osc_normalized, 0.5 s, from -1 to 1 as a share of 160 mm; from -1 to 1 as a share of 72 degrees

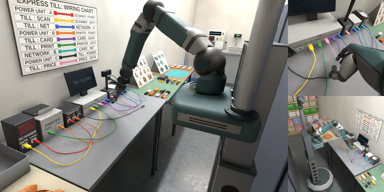R 594 -153 888, 13 44 -89, 48 -82 -33, 11, tips 17 29 106, 18 65 108, 6 44 74. Base. Camera 22 709 1343, 36 -86 -36, -91 -40 5

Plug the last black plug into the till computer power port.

[-0.307, -0.713, 0.000, -0.329, 0.018, 0.376, 0.77, 0.000, 0.000, 0.000, 0.000, 0.000, 0.000, 0.000, 0.000, 0.000, 0.000, 0.000, 0.000]
